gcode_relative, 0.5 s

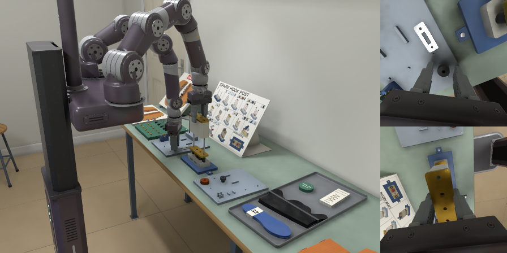R 444 -9 223, 0 0 -100, -100 0 0, 40. L 405 153 39, 0 0 -100, -64 -77 0, 42. Base. Camera -273 -1250 742, 44 82 -36, 88 -47 1

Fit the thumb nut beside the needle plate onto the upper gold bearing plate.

T1 G91 G1 X0.0 Y0.0 Z-9.7 A0.0 B0.0 C0.0 S0.4
T2 G91 G1 X-0.5 Y0.0 Z-5.1
